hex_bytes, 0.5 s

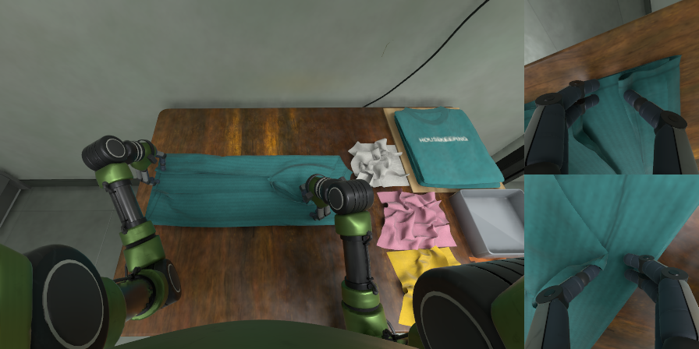R 153 704 289, -2 100 4, 51 4 -86, 32, tips 0 -25 145, 12 24 146, -12 24 146. L -355 709 410, 1 100 3, 41 -3 91, 32, tips 0 25 146, 12 -24 146, -12 -24 146. Base. Head 0 60. Camera 738, 0 87 50, 100 0 0

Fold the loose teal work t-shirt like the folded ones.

7388B57BD7C5803726BF08008008008008008008008008007756F477F81F80F880BEE800800800800800800800800800800800800800800
